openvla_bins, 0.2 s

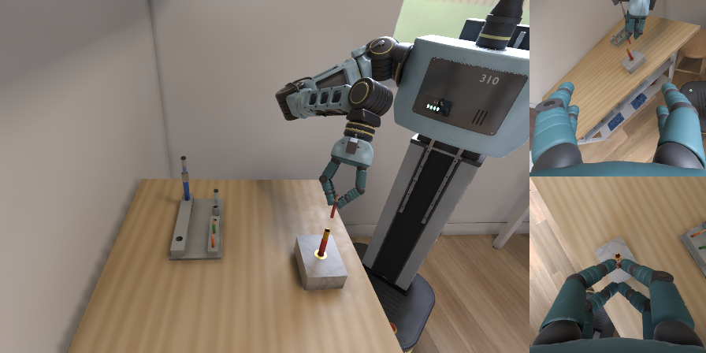R 155 50 614, -28 96 11, -91 -30 30, 2, tips 19 -8 131, 19 10 131, -19 6 130, -19 -6 130. L 455 47 408, -85 33 42, 42 -5 90, 112, tips 19 66 131, 19 -66 131, -19 -66 131, -19 66 131. Base. Camera 551, 8 -82 -56

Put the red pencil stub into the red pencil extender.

127 130 126 129 128 129 0 128 128 128 128 128 128 128 128 128 128 128 128 128 128 128 128 128 128 255 128 128 128 128 128 128 128 128 128 128 128 128 128 128 128
